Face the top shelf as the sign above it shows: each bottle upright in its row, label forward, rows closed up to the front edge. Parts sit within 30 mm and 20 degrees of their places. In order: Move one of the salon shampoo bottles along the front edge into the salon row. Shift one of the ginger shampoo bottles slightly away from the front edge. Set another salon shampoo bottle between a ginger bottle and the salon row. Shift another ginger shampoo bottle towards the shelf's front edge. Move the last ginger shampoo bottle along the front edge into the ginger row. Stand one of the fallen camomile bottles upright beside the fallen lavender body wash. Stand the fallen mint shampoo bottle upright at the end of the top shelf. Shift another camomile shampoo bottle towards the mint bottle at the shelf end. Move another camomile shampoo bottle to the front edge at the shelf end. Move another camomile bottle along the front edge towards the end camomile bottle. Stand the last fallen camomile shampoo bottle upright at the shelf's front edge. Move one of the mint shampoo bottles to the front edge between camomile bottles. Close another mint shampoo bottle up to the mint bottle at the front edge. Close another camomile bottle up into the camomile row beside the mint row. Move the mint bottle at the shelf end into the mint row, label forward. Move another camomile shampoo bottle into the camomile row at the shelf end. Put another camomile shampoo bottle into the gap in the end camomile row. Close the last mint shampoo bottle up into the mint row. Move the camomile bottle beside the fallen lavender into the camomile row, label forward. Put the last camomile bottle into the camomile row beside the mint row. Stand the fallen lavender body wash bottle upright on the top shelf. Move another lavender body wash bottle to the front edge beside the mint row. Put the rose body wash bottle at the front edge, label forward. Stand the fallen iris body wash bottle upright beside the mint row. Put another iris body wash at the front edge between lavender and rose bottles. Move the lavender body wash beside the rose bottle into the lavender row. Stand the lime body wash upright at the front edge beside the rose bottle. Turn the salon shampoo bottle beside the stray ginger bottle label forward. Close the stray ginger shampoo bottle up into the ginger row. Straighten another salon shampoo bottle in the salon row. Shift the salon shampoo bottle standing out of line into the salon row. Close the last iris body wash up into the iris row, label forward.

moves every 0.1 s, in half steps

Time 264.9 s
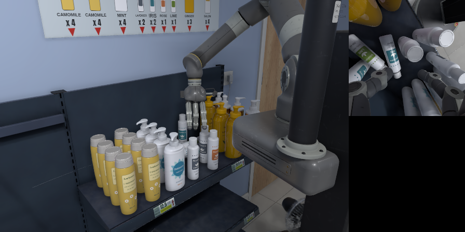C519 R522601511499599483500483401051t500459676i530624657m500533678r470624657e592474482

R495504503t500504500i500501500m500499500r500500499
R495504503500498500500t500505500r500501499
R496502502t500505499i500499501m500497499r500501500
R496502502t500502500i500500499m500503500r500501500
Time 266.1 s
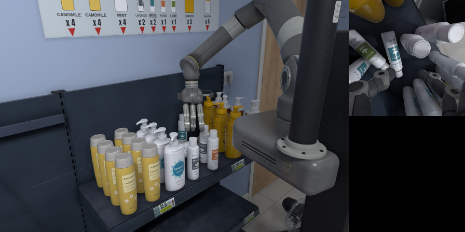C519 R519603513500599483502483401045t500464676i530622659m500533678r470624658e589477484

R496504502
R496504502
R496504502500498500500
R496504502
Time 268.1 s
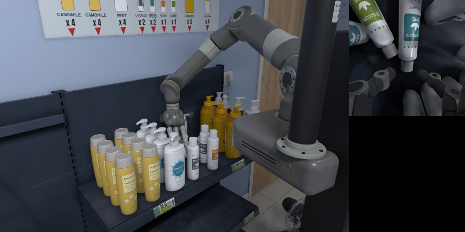C519 R498628515502600494526494404045t500464676i530622659m500533678r470624658e568495491

hold
hold
R501528497
R502556495t500504500i500502498m500495500e492538512
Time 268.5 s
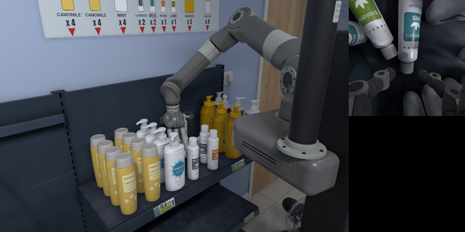C519 R498632514502600494526494404045t500465676i530622659m500533678r470624658e567496492

R502562495500498500500t500512500m500488500e491544513
R502546499m500488500
R499524498t500512500i500503497m500487500
Rt500502500m500498499
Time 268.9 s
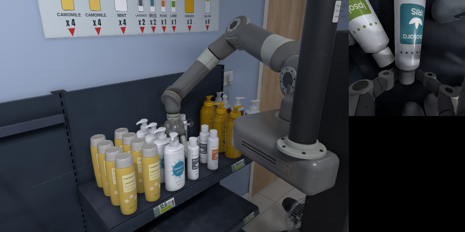C519 R498640514502600494526494404027t500474676i530621660m500524680r470624658e565503494

Rt500503499i500502498m500492497r500499501
R503504497t500507497i500498501m500486494r500495504
Rt500510496i500494505m500483493r500491507
R500502496i500493505m500484494r500492506
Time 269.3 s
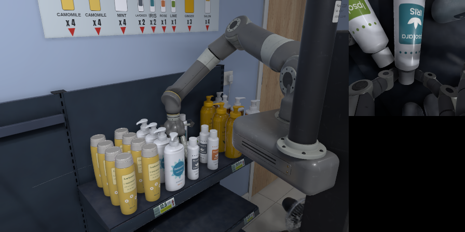C519 R499640514502600495526494404026t500473676i530615665m500523677r470617663e566503494

Ri500495504m500485495r500492506
Ri500495503r500492505
Ri500494504r500492505
Rr500492505
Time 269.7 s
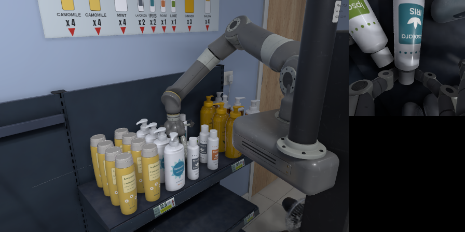C519 R499640514502600495526494404026t500473675i530608670m500523678r470608669e565503494

Ri500494503r500492505
Ri500496502r500492505
R500494500i500496502r500493504
R500484500i500495502
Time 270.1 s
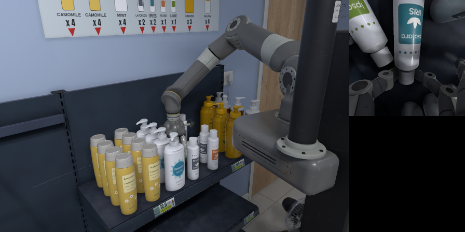C519 R499639513502600494527494404026t500473675i530603673m500523678r470599675e566503494

R500460500
R503440501i500495502
R505428502i500495502
R505426502
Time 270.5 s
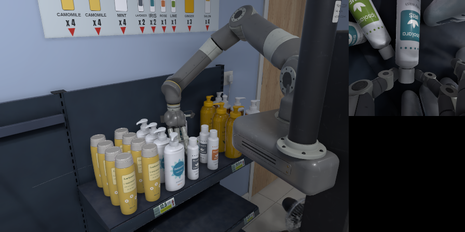C519 R499626514501600495526494404026t500473675i530596676m500523678r470598676e568495492

R505426502
R508428503
R512428503e526462486
R515430504
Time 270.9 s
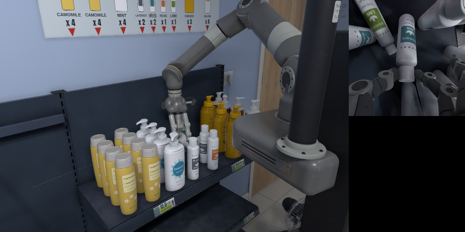C519 R501610514501600494526494404026t500473675i530594676m500523678r470598676e574485488

R525434506499500503500
R530440508498500510500
R528456507491500524500
R523472507487500539500
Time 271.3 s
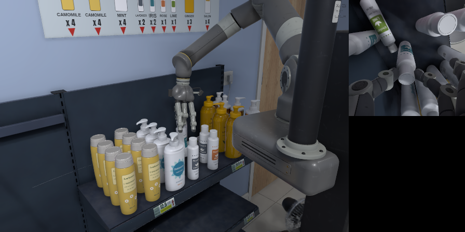C519 R506599515488599491527494404026t500473675i530594676m500523678r470598676e586478485

R518488505484500547500
R511496504487500548500
R503498503493500532500
hold
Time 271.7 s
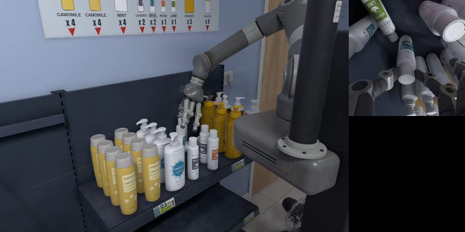C519 R508598516462591484529495404026t500473675i530594676m500523678r470598676e610486487

hold
R497500499498502501500
R502500499
hold
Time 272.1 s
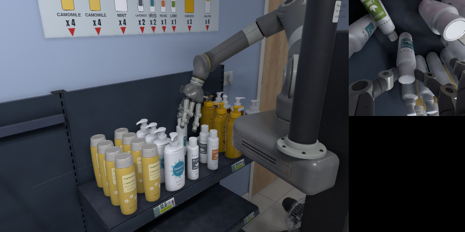C519 R508598516462591484528495404026t500473675i530594676m500523678r470598676e611487487

hold
hold
R500498500
hold
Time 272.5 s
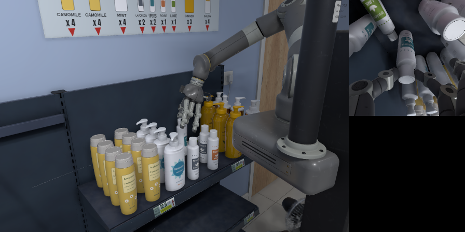C519 R508598516462591484528494404026t500473675i530594676m500523678r470598676e611487487

hold
hold
hold
hold
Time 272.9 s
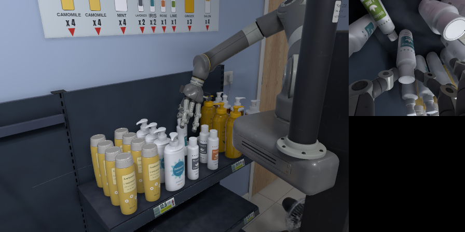C519 R508598516462591484528494404026t500473675i530594676m500523678r470598676e611487487

hold
hold
hold
R493494490
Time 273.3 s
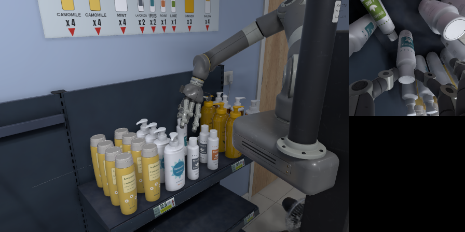C519 R508598516462591484528494404026t500473675i530594676m500523678r470598676e611487487

R483492482
R471494480
R463498486
R455504492502500499500
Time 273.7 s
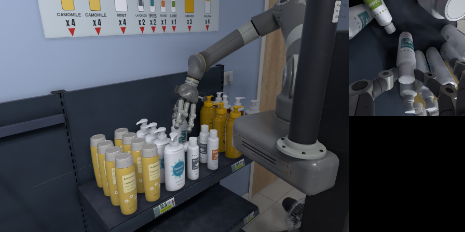C519 R501597512462591484528495404026t500473675i530594676m500523678r470598676e606486487

R448510493503502497500
R457516493
R472520496
R488520497
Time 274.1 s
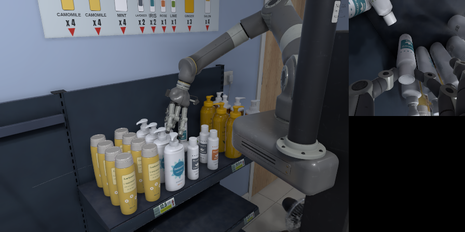C519 R492602511463592485527495404026t500473675i530594676m500523678r470598676e597487490

R497520499t500508498m500489497
Rt500503499m500496499
R500502500500502500500t500499500m500501500
R500502500t500498500m500502500
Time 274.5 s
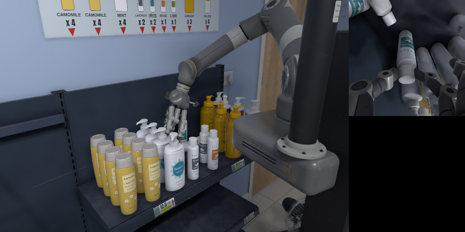C519 R492603511463592485526495404029t500472675i530594676m500525678r470598676e596489490

Rt500496500m500503500
Rt500495500m500504500
Rt500493500i500514493m500507500r500513492
Rt500496500i500517491r500516490
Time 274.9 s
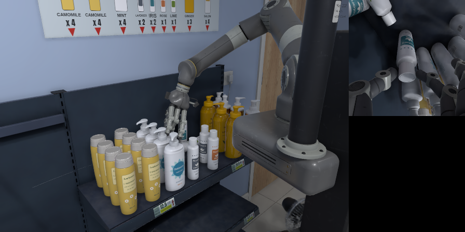C519 R492604511463592485526495404040t500467676i530602673m500530678r470604672e596489490

Ri500517490r500516490
Ri500516489r500515489
Ri500513490r500512491
Ri500510492r500508493
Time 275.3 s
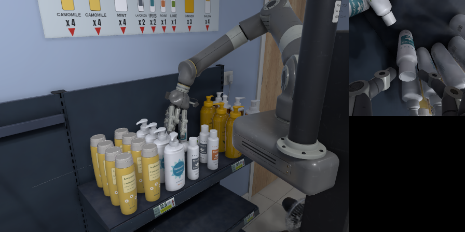C519 R492604511463592485526495404043t500466676i530621660m500533678r470622659e596489490

hold
Rr500501499
Rr500503497
Rr500503497
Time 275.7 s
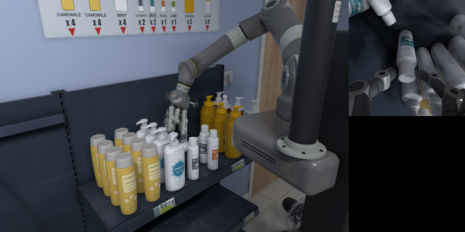C519 R492604511463592485526495404043t500466676i530624657m500533678r470621660e596489490

Rr500505496
hold
Rr500505496
Rr500504497
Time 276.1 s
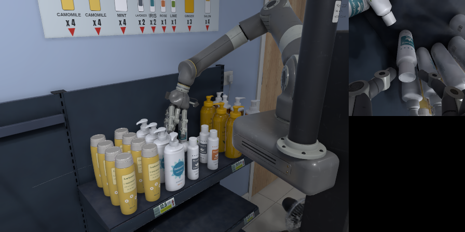C519 R492604511463592485526495404043t500466676i530624657m500533678r470624658e596489490

Rr500502498
hold
hold
R505488502
R512474503501502502500
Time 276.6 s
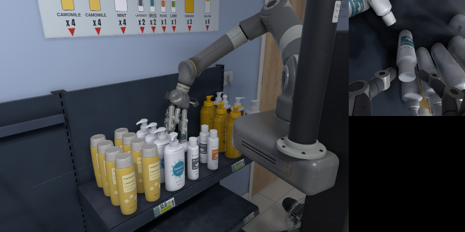C519 R493603511463592485526495404043t500466676i530624657m500533678r470623659e597488490

R517466503500508504500
R522464505498516505500
R528468518499524507500
R537474532499530512500m500499500r500502498
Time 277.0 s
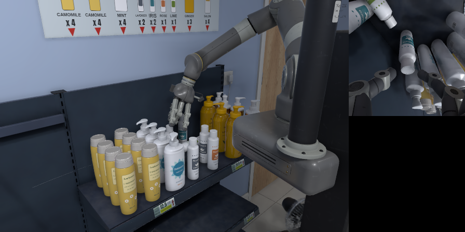C519 R497595513458590490515496401043t500466676i530624657m500533678r470623659e604483486

R548482553499544516500t500503500i500499501m500495499r500501499
R559490570500556520500t500501500i500501499m500498500r500502498
R562496577504564522500t500504500i500499501m500494499r500501498
R558500577508566523500t500500501i500501499m500501500r500504497
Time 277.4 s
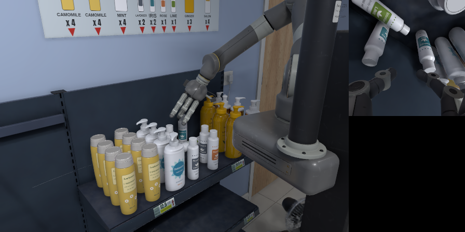C519 R509592528446583510475496403038t500468676i530624657m500529678r470621660e616478480

R544510568509558520500r500505496
R529516557508544516500t500499500r500503497
R516518543507530510500r500502498
R508514527505518506500
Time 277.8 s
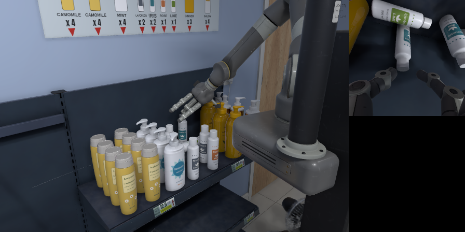C519 R516595541443575534444495417040t500467676i530625657m500530678r470624658e609471477

R501508511
R499502503
hold
hold
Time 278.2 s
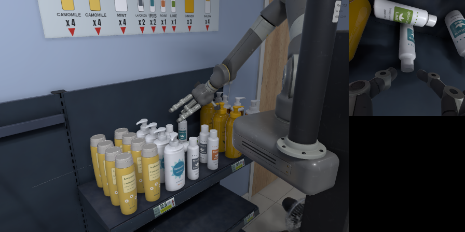C519 R516596543443574537442495419040t500467676i530625657m500530678r470625657e607471477

R485518507
R474536516t500504500m500497500
R471538518500502500500t500512500m500489500
R480526514t500512500
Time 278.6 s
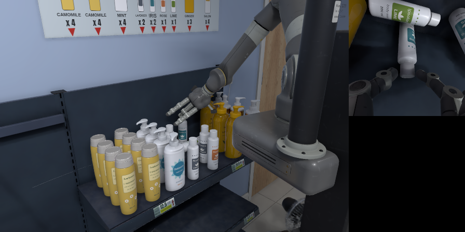C519 R512602546444574537441495419033t500471676i530625657m500527678r470625657e602475482

R489512505t500512500m500493500
Rt500500499i500499501m500496498r500499501
Rt500503497i500493506m500488495r500494505
R496504500t500506496m500482493r500493506
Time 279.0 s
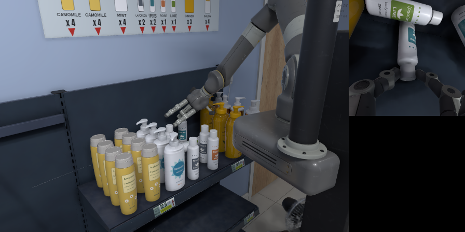C519 R511603546444574537441495420028t500475676i530623658m500526678r470623658e600476483

Ri500492506m500483495r500492506
R498502501t500509497i500492506r500492506
Ri500492506r500492506
Ri500492505r500492505
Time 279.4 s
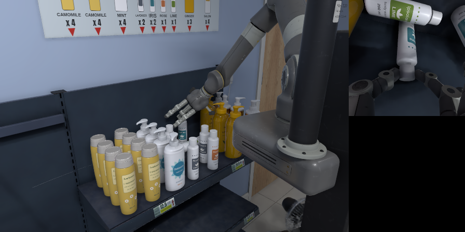C519 R511603546444574537441495420027t500474675i530613666m500525677r470613666e599476483

Ri500492505r500492505
Ri500492505r500492505
R498496501i500492505r500492505
R498488501i500492505r500492505
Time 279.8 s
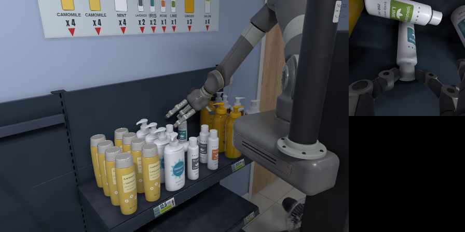C519 R511603546444574537441495420027t500474675i530603672m500525677r470603672e599475482

R498478501
R500472500
R502480499
R499490498
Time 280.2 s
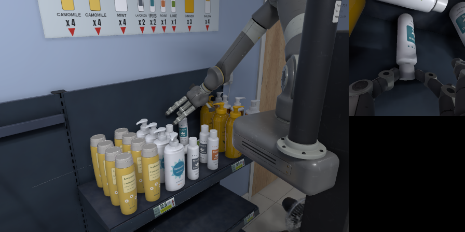C519 R511599546444574537441496420027t500474675i530598675m500525677r470598675e600473481

hold
R500498500
hold
hold
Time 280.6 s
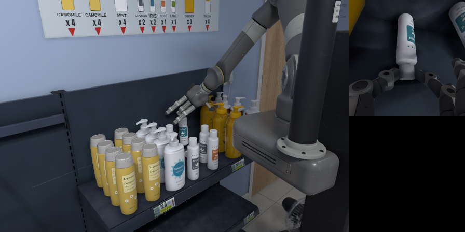C519 R510598546444574537441495419027t500474675i530598676m500525677r470598675e601473480

hold
hold
hold
R498486496500498500500
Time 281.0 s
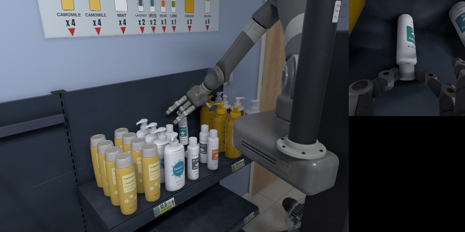C519 R511598546444574537441495419027t500474675i530598676m500525677r470598675e601473480

R494472492
R495458485500496500500
R494452477500492500500
R498454468500486500500
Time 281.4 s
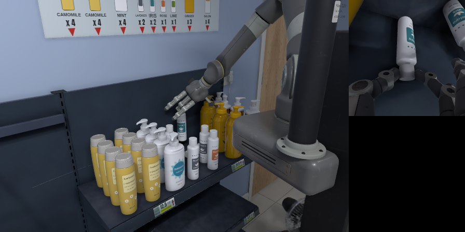C519 R509591543443574535444496417027t500474675i530598676m500525677r470598676e604469477

R500460458500480500500
R504474443500468500500
R508486430499456503500e620574506
R513498432498452505500e625604513
